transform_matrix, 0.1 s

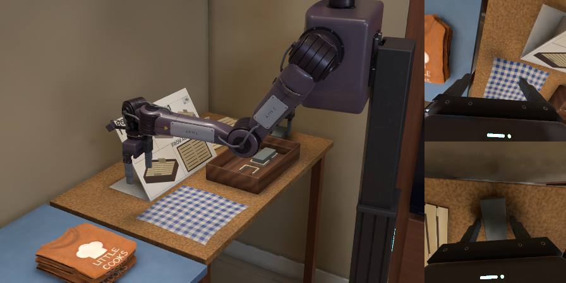R 373 -601 21, 0 0 -100, -100 2 0, 66. L 599 212 172, 0 0 -100, 0 -100 0, 110. Base. Camera -228 1627 1002, 35 -84 -41, -93 -38 0
right matrix: -0.021 -1.000 -0.003 0.373 -1.000 0.021 0.001 -0.601 -0.001 0.003 -1.000 0.021; gripper: 0.066
left matrix: 1.000 0.000 -0.002 0.599 0.000 -1.000 0.001 0.212 -0.002 -0.001 -1.000 0.172; gripper: 0.110
base: 0.000 0.000 0.000

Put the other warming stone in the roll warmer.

right matrix: -0.021 -1.000 -0.001 0.373 -1.000 0.021 -0.004 -0.601 0.004 0.001 -1.000 0.021; gripper: 0.026
left matrix: 1.000 0.000 -0.001 0.599 0.000 -1.000 0.000 0.212 -0.001 0.000 -1.000 0.172
